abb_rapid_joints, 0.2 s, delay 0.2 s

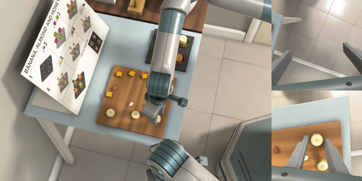R joints 101 38 -113 102 -85 73 -70, 609 -209 44, 0 0 -100, 74 67 0, 40. L joints 107 18 -92 73 104 -98 56, 688 79 260, 0 0 -100, 0 100 0, 128. Torso joints 595. Base. Camera 802 283 1307, -10 -44 -89, -96 27 -2
T_ROB_R: MoveAbsJ [100.6,37.6,-112.6,102.0,-85.0,72.7,-70.1], vmax, fine, tool0;
T_ROB_R: g_MoveTo 39.7;
T_ROB_L: MoveAbsJ [106.6,17.5,-91.6,72.9,104.0,-97.8,56.2], vmax, fine, tool0;
T_ROB_L: g_MoveTo 128.0;
Set_torso [594.6];
Set_base [0.0,0.0,0.0];

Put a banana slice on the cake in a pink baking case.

T_ROB_R: MoveAbsJ [99.2,37.4,-113.0,101.8,-86.3,71.6,-69.7], vmax, fine, tool0;
